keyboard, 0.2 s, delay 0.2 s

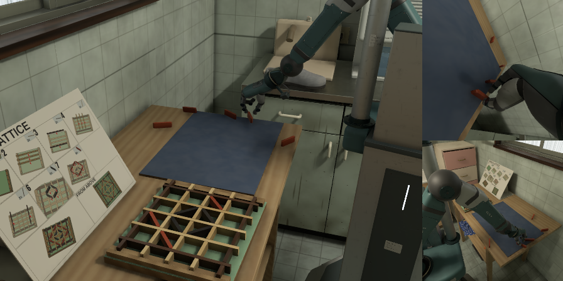R 151 617 1459, -3 95 32, -99 -7 14, 7, tips 15 31 125, 15 62 125, 6 44 74. Base. Camera 662, 1 45 89, 100 -1 0

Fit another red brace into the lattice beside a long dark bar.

> f3 x1
